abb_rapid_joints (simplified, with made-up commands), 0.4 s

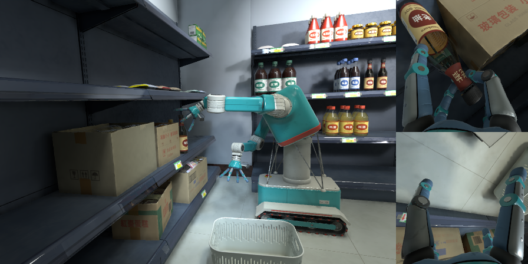R joints 53 -2 -55 82 19 -77 -2, 390 136 262, 11 35 -93, 28 89 37, 126, tips 0 -73 123, 95 0 110, 0 72 123, -95 0 110. L joints 111 53 -70 103 37 -97 2, 699 194 657, 78 31 -55, -37 93 -1, 23, tips 0 18 123, 79 0 120, 0 -19 123, -82 0 119. Torso joints 16. Camera 176 1565 772, 29 -95 -13, -96 -29 -4
T_ROB_R: MoveAbsJ [53.4,-1.8,-54.7,82.2,19.4,-76.5,-2.2], v10, fine, tool0;
T_ROB_R: g_MoveTo 126.1;
T_ROB_R: Set_thumb [0.0,-72.6,123.2];
T_ROB_R: Set_index [94.9,0.0,109.8];
T_ROB_R: Set_middle [0.0,72.4,123.3];
T_ROB_R: Set_ring [-94.9,0.0,109.8];
T_ROB_L: MoveAbsJ [110.6,53.4,-69.6,103.4,37.0,-96.8,1.6], v10, fine, tool0;
T_ROB_L: g_MoveTo 23.4;
T_ROB_L: Set_thumb [0.0,17.7,123.2];
T_ROB_L: Set_index [79.5,0.0,120.4];
T_ROB_L: Set_middle [0.0,-19.1,123.2];
T_ROB_L: Set_ring [-82.4,0.0,119.1];
Set_torso [15.8];

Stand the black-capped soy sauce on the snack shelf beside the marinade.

T_ROB_R: Set_thumb [0.0,-72.5,123.2];
T_ROB_R: Set_index [96.6,0.0,108.7];
T_ROB_R: Set_ring [-96.6,0.0,108.7];
T_ROB_L: g_MoveTo 41.1;
T_ROB_L: Set_thumb [0.0,26.2,123.1];
T_ROB_L: Set_index [90.2,0.0,113.8];
T_ROB_L: Set_middle [0.0,-29.1,122.8];
T_ROB_L: Set_ring [-92.7,0.0,111.7];
